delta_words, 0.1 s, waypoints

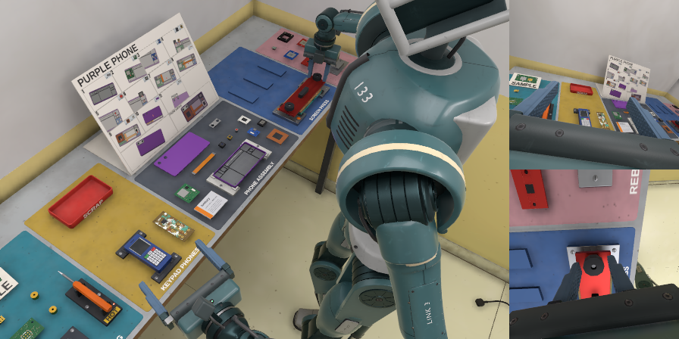R 272 937 1266, 1 100 0, 92 -1 -38, 43. L -99 724 399, -66 7 75, 74 -12 66, 110. Base. Camera 993, 5 75 66, 100 -6 0

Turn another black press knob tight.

R right 0 ccw 16 L right 0 B500500500
